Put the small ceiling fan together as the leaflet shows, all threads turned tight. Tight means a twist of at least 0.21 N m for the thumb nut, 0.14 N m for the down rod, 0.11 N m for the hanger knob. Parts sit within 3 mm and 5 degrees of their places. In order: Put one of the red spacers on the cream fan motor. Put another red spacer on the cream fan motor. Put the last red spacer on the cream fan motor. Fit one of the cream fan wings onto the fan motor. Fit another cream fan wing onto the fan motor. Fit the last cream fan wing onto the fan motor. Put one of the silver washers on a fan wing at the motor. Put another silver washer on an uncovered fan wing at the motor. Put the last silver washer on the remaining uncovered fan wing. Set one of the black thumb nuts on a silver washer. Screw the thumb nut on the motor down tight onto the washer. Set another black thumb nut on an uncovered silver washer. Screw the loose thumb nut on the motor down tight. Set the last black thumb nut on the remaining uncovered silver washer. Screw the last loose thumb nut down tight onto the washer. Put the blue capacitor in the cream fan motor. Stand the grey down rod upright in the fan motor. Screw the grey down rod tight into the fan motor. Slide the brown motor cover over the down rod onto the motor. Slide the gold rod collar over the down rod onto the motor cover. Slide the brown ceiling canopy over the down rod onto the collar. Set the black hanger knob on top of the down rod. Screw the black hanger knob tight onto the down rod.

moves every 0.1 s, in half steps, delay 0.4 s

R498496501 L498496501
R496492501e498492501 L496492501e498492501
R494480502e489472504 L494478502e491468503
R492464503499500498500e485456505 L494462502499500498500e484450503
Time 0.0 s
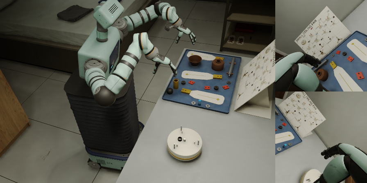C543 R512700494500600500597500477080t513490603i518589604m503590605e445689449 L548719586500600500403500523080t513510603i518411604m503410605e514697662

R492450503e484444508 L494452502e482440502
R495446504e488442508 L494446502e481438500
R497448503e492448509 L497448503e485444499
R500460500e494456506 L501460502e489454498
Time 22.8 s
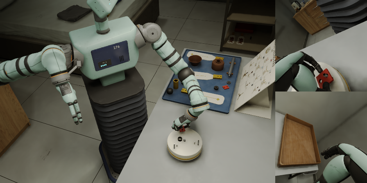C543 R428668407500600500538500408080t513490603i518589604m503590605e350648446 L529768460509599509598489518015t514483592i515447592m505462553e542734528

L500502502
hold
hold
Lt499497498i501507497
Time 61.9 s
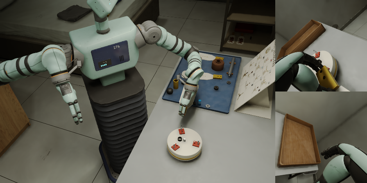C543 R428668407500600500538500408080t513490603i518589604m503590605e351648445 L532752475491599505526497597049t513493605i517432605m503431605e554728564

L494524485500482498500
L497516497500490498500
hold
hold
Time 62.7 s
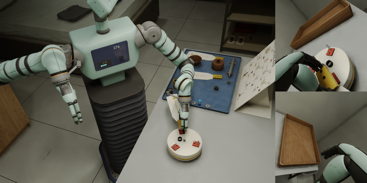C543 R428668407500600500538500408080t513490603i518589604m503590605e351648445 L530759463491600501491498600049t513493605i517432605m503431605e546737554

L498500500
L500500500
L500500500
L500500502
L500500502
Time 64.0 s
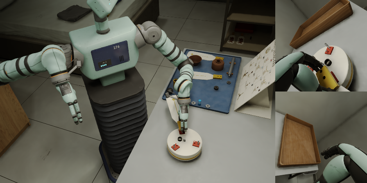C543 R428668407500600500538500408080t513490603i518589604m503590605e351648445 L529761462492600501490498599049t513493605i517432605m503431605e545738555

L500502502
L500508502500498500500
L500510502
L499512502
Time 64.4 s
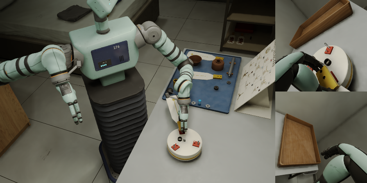C543 R428668407500600500538500408080t513490603i518589604m503590605e351648445 L529762463492600501490498599049t513493605i517432605m503431605e545738555

L499512502
L500510502
L500508502
L500506502
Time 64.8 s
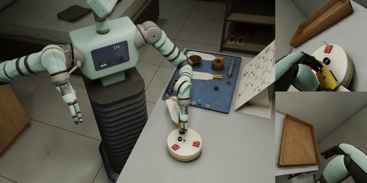C543 R428668407500600500538500408080t513490603i518589604m503590605e351648445 L529764463492600501489498599049t513493605i517432605m503431605e543739556

L499502502496498499500
L499496504491494498500
L499496504487494499500
L497496505487496499500
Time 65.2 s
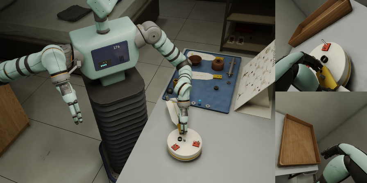C543 R428668407500600500538500408080t513490603i518589604m503590605e351648445 L529767463492600501489498599049t513493605i517432605m503431605e543739556

L499496504493496497500
L501498504498498499500
hold
hold
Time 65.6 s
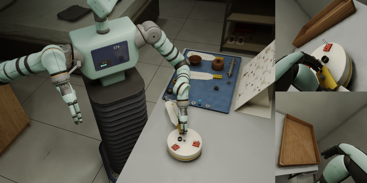C543 R428668407500600500538500408080t513490603i518589604m503590605e351648445 L529767463493599492486507599049t513493605i517432605m503431605e540741560

Lt500478497i501514498m500508499
Lt500493500i500505500m500503500
Lt500501500i500499500m500499500
Lt500501500i499499500m500499500
L499498502t500502500i499498500m500498500
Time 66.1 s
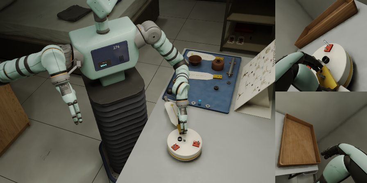C543 R428668407500600500538500408080t513490603i518589604m503590605e351648445 L529767463494599491485508599049t513493605i517432605m504431605e539741561

Lt500502500i499498500m500498500
Lt500505500i500494500m500494500
Lt500506500i500492500m500492500
Lt500504500m500494500
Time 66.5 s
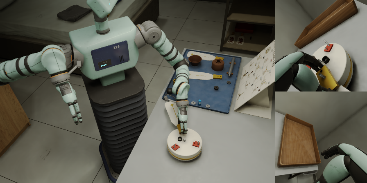C543 R428668407500600500538500408080t513490603i518589604m503590605e351648445 L529767463494599491485508599053t513495605i518429605m504429605e539741561

hold
hold
hold
hold
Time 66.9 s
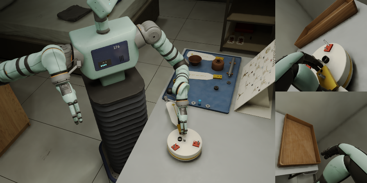C543 R428668407500600500538500408080t513490603i518589604m503590605e351648445 L529767463494599491485508599065t513500605i517423605m504423606e539741561

hold
L500494502
L500484502
L499472502
L499460502
L501454504500502500500m500499500
L507456513500512500500
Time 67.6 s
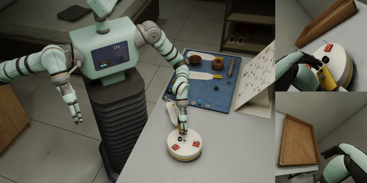C543 R428668407500600500538500408080t513490603i518589604m503590605e351648445 L529766463494599491485508599067t512501605i517421605m503421605e540741561

L517464527502522500500e535470517
L530472548502532501500e541458544
L543482570504538501500e545442568
L554490588504542499500e538434584
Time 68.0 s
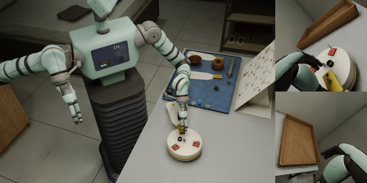C543 R428668407500600500538500408080t513490603i518589604m503590605e351648445 L529758463494599491487508599068t512501605i517421605m503421605e544738560

L558496599504546499500e524434587
L559502603506546499500e513442581
L561504603506546499500e504448571
L561506603503544497500e498456560
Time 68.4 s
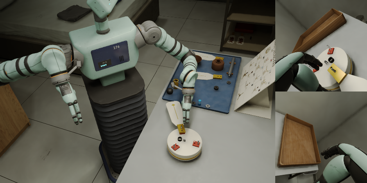C543 R428667407500600500538500408080t513490603i518589604m503590605e351648445 L537753475492600495512506599068t512501605i517421605m503420605e553726574

L561508603503544497500e493462551
L561512603504544499500e495468538
L562512605502544500500
L562514605501544498500
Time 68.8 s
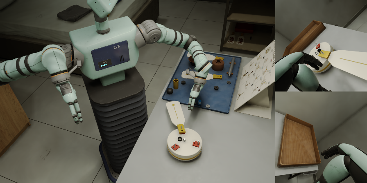C543 R428667407500600500538500408080t513490603i518589604m503590605e351648445 L550754498493600501545503589068t512501605i517421605m503420605e553715590

L562514605501544498500
L562514605504546499500
L561516603504546499500
L563518602502546500500
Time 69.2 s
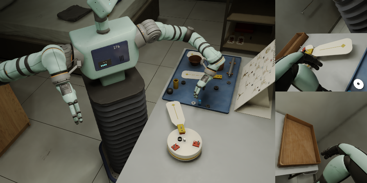C543 R428668407500600500538500408080t513490603i518589604m503590605e351648445 L564757520494600503572502570068t512501605i517421605m503420605e552708598

L563518604502546500500
L561520603502548500500
L561522601502548500500
L557524595502546501500
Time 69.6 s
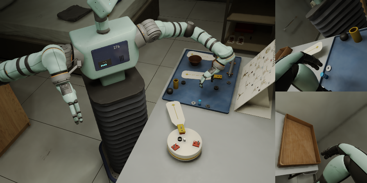C543 R428668407500600500538500408080t513490603i518589604m503590605e351648445 L578760542496600504591502541068t512501605i517421605m503420605e554703599

L553526586502544501500
L543526570502540501500
L533526554504532501500e512516464
L521526536504524501500e507512470
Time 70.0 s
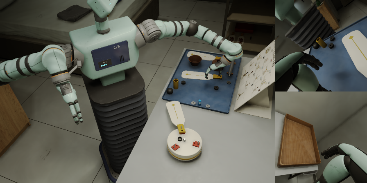C543 R428668407500600500538500408080t513490603i518589604m503590605e351648445 L592765564497600505600503507068t512501605i517421605m503420605e558702594

L509522522504518499500e503514479
hold
L497502505
hold
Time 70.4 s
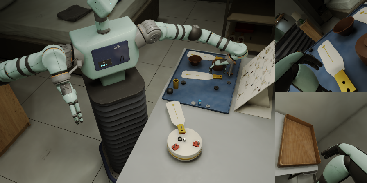C543 R429668407500600500538500408080t513490603i518589604m503590605e351648445 L601772577496600506598505481068t512501605i517421605m503420605e561705586

L498498500500500500500
hold
hold
hold
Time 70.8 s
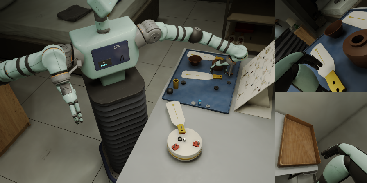C543 R428667407500600500538500408080t513490603i518589604m503590605e351648445 L602774579496600507597505475068t512501605i517421605m503420605e561707585

hold
L497494503
hold
hold
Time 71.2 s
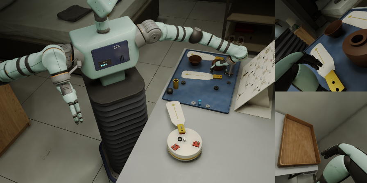C543 R429668407500600500538500408080t513490603i518589604m503590605e351648445 L602775579496600507597506475068t512501605i517421605m503420605e561707584

hold
L498512500
L498526500
L499530502
L499526502t500498500i501503500m500502500
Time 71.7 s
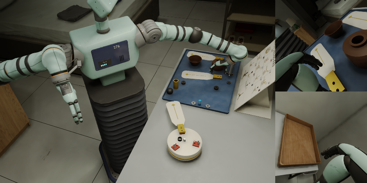C543 R428667407500600500538500408080t513490603i518589604m503590605e351648445 L602774579496600507597506475068t512501605i517421605m503420605e561706585

L498520500t500493500i501508500m500508500
L498512500t500489500i500512500m500512500
L497504503t500489500i500512500m500512500
Lt500490500i500499500m500505500
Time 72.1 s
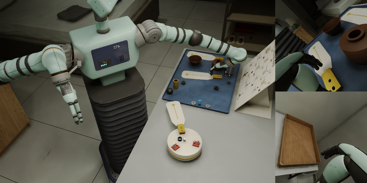C543 R429668407500600500538500408080t513490603i518589604m503590605e351648445 L602780579496600507597506475068t512501605i517421605m503420605e560711580

L498498500t500497500i500502500m500501500
Lt501485499i500509499m500504499
Lt502476497i499518498m500509498
Lt502473495i499519497m500510498
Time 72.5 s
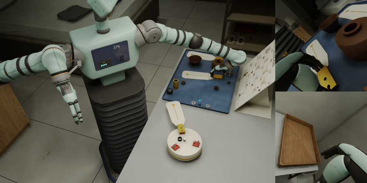C543 R428667407500600500538500408080t513490603i518589604m503590605e351648445 L602783579496600507597506475051t512494605i518430605m503430606e560712578

Lt502472495i499519497m500511498
hold
Li500519497
hold
L498492500
L498486500
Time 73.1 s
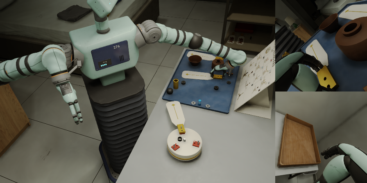C543 R428667407500600500538500408080t513490603i518589604m503590605e351648445 L602783579496600507597506475049t513492605i518430605m503430605e560713578

L499480502
L497476503
L498470500
L498468500
L496472501
L496478501
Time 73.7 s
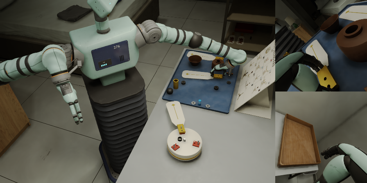C543 R429667407500600500538500408080t513490603i518589604m503590605e351648445 L602781579496600507597505475049t513492605i518431605m503430605e560711581

L496486501
hold
hold
L498496500
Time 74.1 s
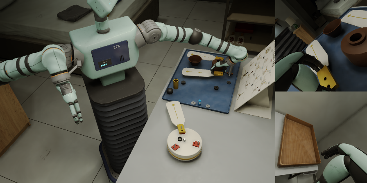C543 R428667407500600500538500408080t513490603i518589604m503590605e351648445 L602775579497600507597505475049t513492605i518431605m503430605e560707585

L498492499
L497478488500494498500
L497466472500488498500
L492462447499484496500
L486464423499480494500
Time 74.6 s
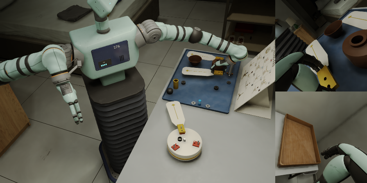C543 R429667407500600500538500408080t513490603i518589604m503590605e351648445 L602774579496600507597505475049t513492605i518431605m503430605e561706585

L478470405497478495500
L468474390497478497500t501472495
L461474386499478496500
L457476385499478496500
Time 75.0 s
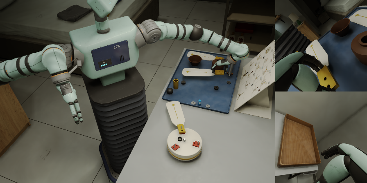C543 R429667407500600500538500408080t513490603i518589604m503590605e351648445 L601768570499600507599502484049t513492605i518431605m503430605e562701587

L451478386498478499500
L447480387498480500500e507518468
L443482388499482502500
L439482389499482502500
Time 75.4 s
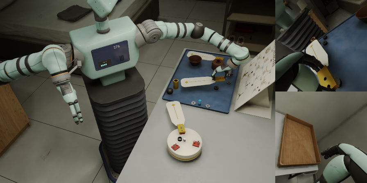C543 R429668407500600500538500408080t513490603i518589604m503590605e351648445 L594763546502600507600498501049t513492605i518431605m503430605e564699583

L438480391499482502500
L434482392499482502500
L432482395499484502500
L430482395497484503500
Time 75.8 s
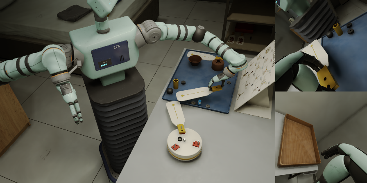C543 R428667407500600500538500408080t513490603i518589604m503590605e351648445 L583760522502600507599497515049t512492605i518431605m503430605e566702576

L428482396497484503500
L425484398497484505500e492534430
L423486401497486505500e487536427
L423486401497486503500
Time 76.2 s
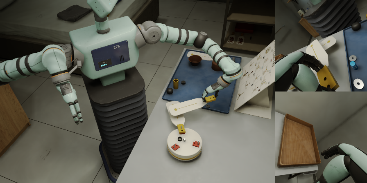C543 R428668407500600500538500408080t513490603i518589604m503590605e351648445 L569757498500600508596498527049t512492605i518431605m503430605e567707564

L421486401497484503500
L418486404497484505500
L416490405495486505500
L416492407495486503500
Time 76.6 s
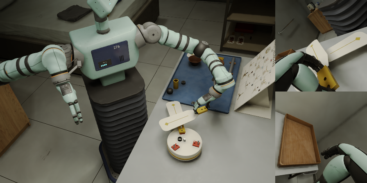C543 R428668407500600500538500408080t513490603i518589604m503590605e351648445 L553754476496600507593500538049t512492605i518431605m503430605e565713548

L420496412495484503500
L424502421495486503500e453524433
L435510435496488501500
L449514448496488501500
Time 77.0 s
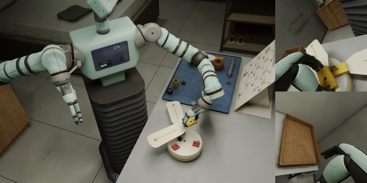C543 R428668407500600500538500408080t513490603i518589604m503590605e351648446 L535753455493600506588503548049t512492605i518431605m503430605e559717531

L466518467496490501500
L480520484
L490512494498498500500
hold
